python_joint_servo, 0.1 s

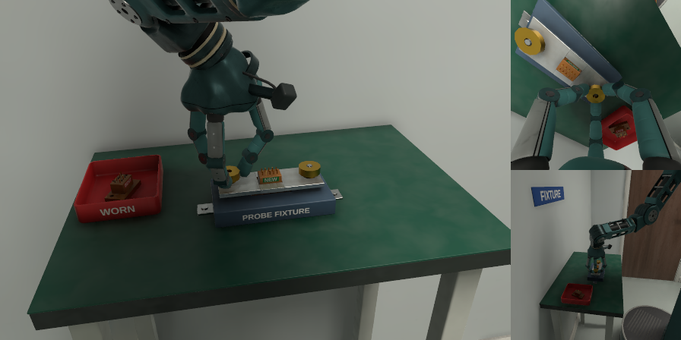R joints -63 29 54 -38 -97 -70, 332 351 59, 1 0 -100, -69 73 0, 23, tips 0 -20 151, 17 10 151, -17 10 151. Torso joints 803. Base. Camera -102 129 326, 81 34 -48, 37 -93 -4
arm.servo_j([-1.105, 0.501, 0.950, -0.661, -1.694, -1.219])
arm.gripper.move(0.023)
arm.move_thumb(0.000, -0.020, 0.151)
arm.move_index(0.017, 0.010, 0.151)
arm.move_middle(-0.017, 0.010, 0.151)
torso.move(0.803)
base.move(0.000, 0.000, 0.000)

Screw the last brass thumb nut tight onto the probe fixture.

arm.servo_j([-1.094, 0.536, 0.890, -0.625, -1.739, -1.125])
arm.gripper.move(0.024)
arm.move_index(0.018, 0.010, 0.151)
arm.move_middle(-0.018, 0.010, 0.151)
